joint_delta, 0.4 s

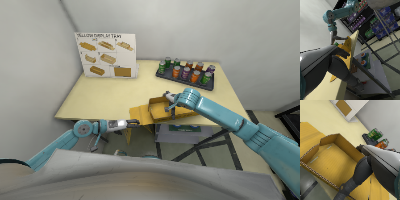R joints 43 30 -64 111 26 -77 51, 431 -71 892, -11 3 -99, 95 30 -10, 96, tips 15 -37 106, 21 131 107, 4 130 109. L joints -18 41 -15 123 74 -42 -55, 286 141 862, 16 -33 -93, -40 84 -37, 96, tips 15 12 123, 22 -106 124, 4 -106 125. Torso joints 374. Base. Camera 117 8 1418, 56 6 -83, 10 -99 0

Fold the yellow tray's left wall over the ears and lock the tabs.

R495501497497490508502500t501503502i501497502m500500500 L406500529475663579304500t500500500i500500500m499500501 B500500500
